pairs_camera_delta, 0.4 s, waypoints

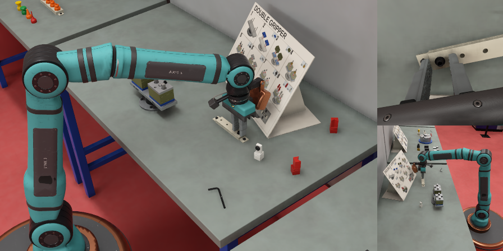R 163 13 1731, 8 78 62, -57 -48 67, 26. Base. Camera 1119, -8 -78 -62

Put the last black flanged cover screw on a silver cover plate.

position x=+0 y=+0 z=+1 rotation rx=-0.4 ry=+0.2 rz=-0.1 grip=-26 | base forward=+0 left=+0 turn_left=+0.0
